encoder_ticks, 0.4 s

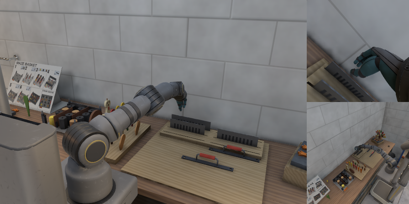R joints 23 72 44 43 -52 24 12, 763 -48 131, 26 1 -97, 97 3 26, 17, tips 12 24 105, 17 54 105, 3 54 105. Torso joints 582. Base. Camera -410 -425 657, 84 39 -38, 42 -91 1
2305,2871,2544,2539,1455,2321,2183,17,12,24,105,17,54,105,3,54,105,582,0,0,2048

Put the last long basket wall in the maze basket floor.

2304,2871,2543,2539,1455,2321,2185,17,12,24,105,17,54,105,3,54,105,582,0,-48,2048
